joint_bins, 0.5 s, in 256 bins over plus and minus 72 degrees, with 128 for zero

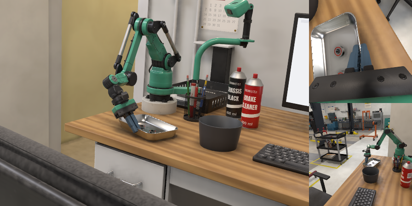R joints 42 46 153 40 89 114, 329 -138 28, 44 47 -76, 47 -85 -25, 3. Camera 1629 -323 460, -95 18 -25, 17 98 6

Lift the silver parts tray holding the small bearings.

116 106 96 128 124 133 0
